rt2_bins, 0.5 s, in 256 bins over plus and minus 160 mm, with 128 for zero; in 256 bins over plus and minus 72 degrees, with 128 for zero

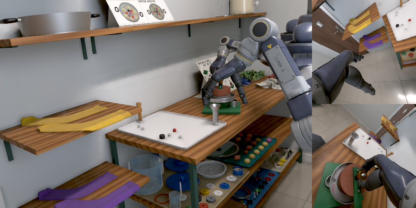R 468 -504 194, -1 0 -100, 38 93 0, 26, tips 15 24 125, 24 64 126, 6 65 126, -10 40 66, -21 39 59. L 322 351 308, 0 0 -100, -100 0 0, 96, tips 15 12 123, 21 -106 124, 4 -106 125, -13 -107 122, -28 -104 102. Base. Camera 198 1249 567, 36 -89 -27, -93 -35 -9

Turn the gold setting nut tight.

0 128 128 128 128 128 37 231 129 138 125 128 123 126 128 124 126 128 128 124 128 129 125 128 128 128 128 128 128 0 128 128 128 128 128 128 128 128 128 128 128 128 128 128 128 128 128 128
